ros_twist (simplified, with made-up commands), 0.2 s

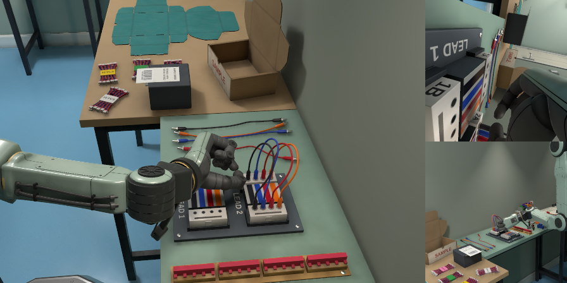R 534 68 62, 87 19 -46, -19 98 4, 1, tips 21 42 129, 24 70 131, 8 54 76, -13 51 68. Base. Camera 416 -525 633, 8 77 -64, 100 -9 1

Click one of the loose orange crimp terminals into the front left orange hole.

twist: {linear: {x: -0.049, y: 0.027, z: 0.034}, angular: {x: 0.06, y: 0.64, z: -0.25}}
gripper: {position: 0.015}
thumb: {thumb_x: 0.003, thumb_y: -0.034, thumb_z: 0.000}
index: {index_x: -0.002, index_y: 0.034, index_z: -0.003}
middle: {middle_x: 0.000, middle_y: -0.001, middle_z: 0.022}
ring: {ring_x: 0.000, ring_y: -0.011, ring_z: 0.027}
cmd_vel: {linear: {x: 0.000, y: 0.000}, angular: {z: 0.00}}
